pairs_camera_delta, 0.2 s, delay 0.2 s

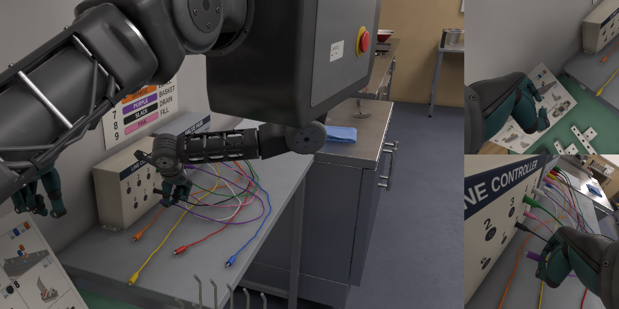R -177 153 1271, -21 94 29, 44 -17 88, 0, tips 17 37 106, 19 54 108, 6 45 62, -10 43 56. L -324 115 779, 18 95 27, 82 1 -58, 8, tips 17 -30 107, 18 -64 108, 6 -44 74, -10 -40 66. Base. Camera 672, 0 -92 -39

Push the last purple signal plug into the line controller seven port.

R: position x=-20 y=-4 z=+15 rotation rx=-0.2 ry=+3.3 rz=+0.8 thumb thumb_x=+1 thumb_y=+6 thumb_z=-3 index index_x=+1 index_y=-6 index_z=-3 middle middle_x=+0 middle_y=-1 middle_z=+1 ring ring_x=+0 ring_y=-1 ring_z=+1 | L: position x=+0 y=+0 z=+0 rotation rx=+0.0 ry=+0.0 rz=-0.1 grip=+1 thumb thumb_x=+0 thumb_y=+1 thumb_z=+0 index index_x=+0 index_y=+0 index_z=+0 middle middle_x=+0 middle_y=+0 middle_z=+0 ring ring_x=+0 ring_y=+0 ring_z=+0
